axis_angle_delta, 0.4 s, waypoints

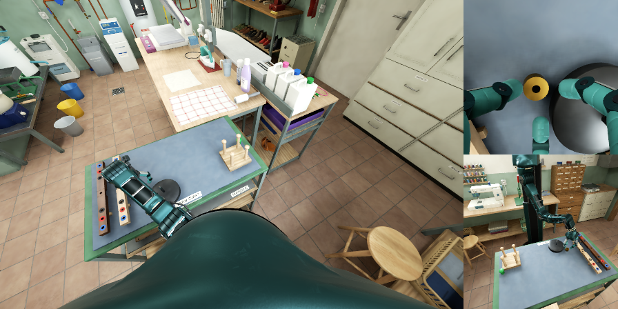R 419 400 65, 14 -12 -98, -34 -94 6, 43, tips 0 -30 152, 26 15 152, -26 15 152. Base. Camera 102 -3 744, 57 -3 -82, -5 -100 0

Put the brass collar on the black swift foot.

position: 0.0 0.1 -3.4; rotation: -0.08 0.06 1.00 0.6; gripper: 4.3; thumb: 0.0 0.0 0.0; index: 0.0 0.0 0.0; middle: 0.0 0.0 0.0
base: 0.0 0.0 0.0
